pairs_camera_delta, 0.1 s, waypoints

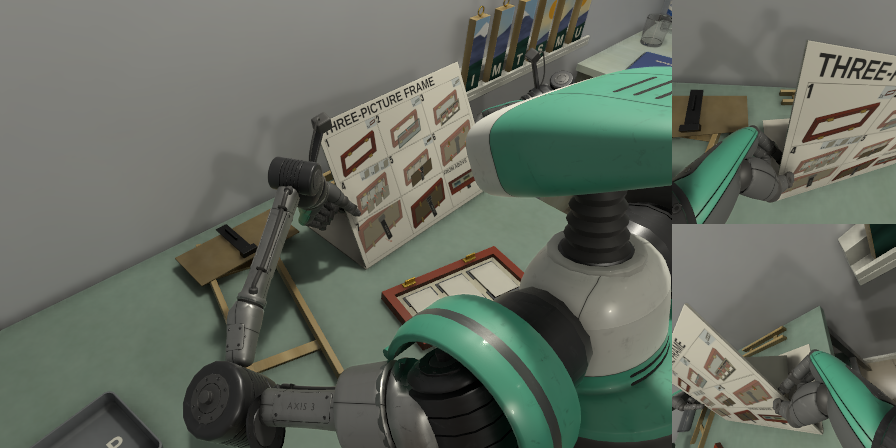R 304 -187 1219, -63 64 -44, -60 -4 80, 0, tips 15 35 124, 16 52 126, 6 45 63, -10 43 56, -22 41 51. L 28 -23 1021, 75 34 57, 60 4 -80, 0, tips 15 -39 124, 17 -56 125, 7 -45 63, -10 -43 56, -22 -42 51. Base. Camera 743, 0 -76 -64

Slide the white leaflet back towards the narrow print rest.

R: position x=-1 y=+0 z=+1 rotation rx=+0.1 ry=+0.8 rz=+0.6 thumb thumb_x=+0 thumb_y=-1 thumb_z=+0 index index_x=-1 index_y=+2 index_z=+1 middle middle_x=+0 middle_y=+0 middle_z=+0 ring ring_x=+0 ring_y=-1 ring_z=+0 little little_x=+1 little_y=-1 little_z=+1 | L: position x=+0 y=+0 z=-1 rotation rx=+0.0 ry=+0.3 rz=+0.3 thumb thumb_x=+0 thumb_y=+2 thumb_z=+0 index index_x=+0 index_y=-2 index_z=+0 middle middle_x=+0 middle_y=+0 middle_z=+0 ring ring_x=+0 ring_y=+0 ring_z=+0 little little_x=+0 little_y=+0 little_z=+0 | base forward=+0 left=+0 turn_left=+0.0
